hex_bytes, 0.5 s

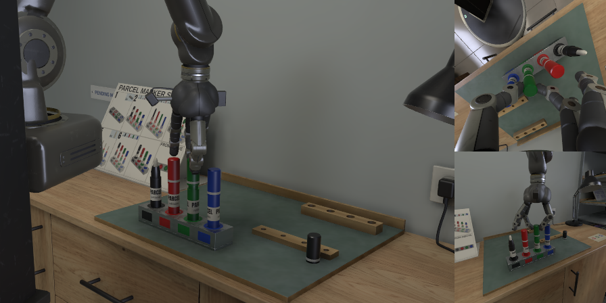R -67 295 1159, -2 100 7, -21 -7 97, 19, tips 0 -23 174, 30 95 176, 0 20 177, -30 95 176. Base. Camera 480, 0 23 97, 100 -2 0

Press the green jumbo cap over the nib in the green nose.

8077F3905800800800F8A800800800800800800800800800800800800800800800
